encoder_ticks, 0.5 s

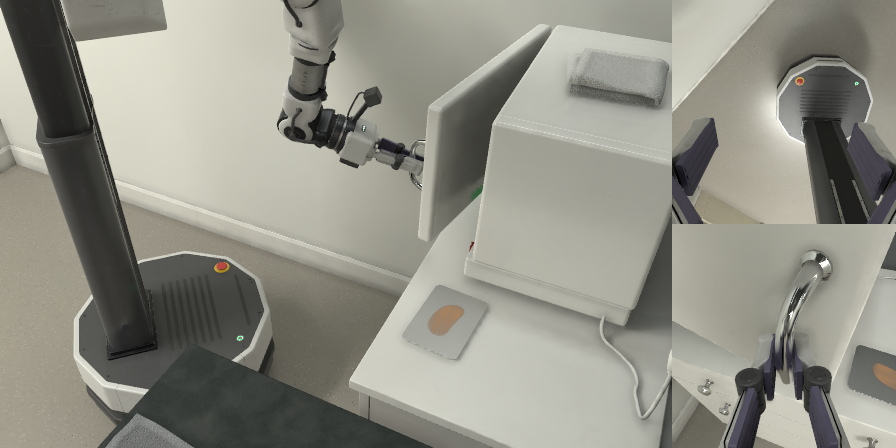R joints 109 50 122 -16 82 -21, 502 -515 996, 85 -39 -37, -41 -91 1, 11. L joints 141 0 125 0 -16 0, 446 248 1086, 0 0 -100, 0 -100 0, 96. Torso joints 810. Camera 92 -1403 1642, 22 75 -63, 95 -30 -2
3290,2616,3435,1868,2980,1805,11,3657,2049,3475,2047,1867,2048,96,810

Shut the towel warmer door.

3319,2639,3318,1895,2852,1822,0,3659,2047,3478,2049,1868,2048,96,810
